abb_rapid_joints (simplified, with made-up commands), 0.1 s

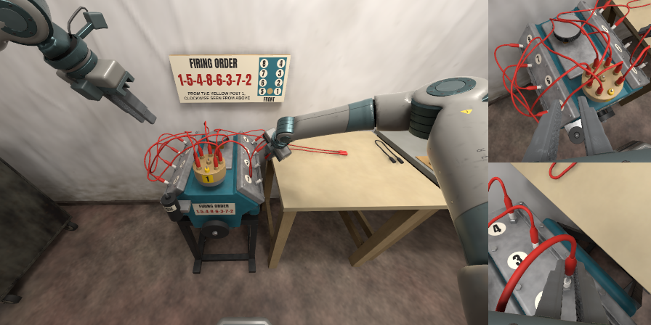R joints 105 26 -122 95 68 -48 140, 767 -114 78, 52 11 -85, -70 -51 -50, 14. L joints 127 59 -96 118 98 -80 44, 581 277 364, 48 -17 -86, -30 -95 2, 25. Torso joints 656. Base. Head 0 40. Camera 141 1 571, 76 0 -65, 0 -100 0
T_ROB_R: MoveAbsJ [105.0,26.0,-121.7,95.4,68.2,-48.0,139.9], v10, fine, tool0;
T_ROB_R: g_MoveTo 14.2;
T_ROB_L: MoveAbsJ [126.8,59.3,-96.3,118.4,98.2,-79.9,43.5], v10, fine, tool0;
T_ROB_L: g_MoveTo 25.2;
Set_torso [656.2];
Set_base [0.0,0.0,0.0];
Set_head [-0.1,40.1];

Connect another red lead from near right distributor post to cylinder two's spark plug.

T_ROB_R: MoveAbsJ [103.6,25.2,-121.7,94.3,66.8,-47.4,140.8], v100, fine, tool0;
T_ROB_R: g_MoveTo 0.5;
T_ROB_L: MoveAbsJ [128.0,58.1,-97.4,115.6,98.9,-83.8,45.7], v150, fine, tool0;
Set_base [0.0,-0.2,0.0];
Set_head [0.0,40.0];
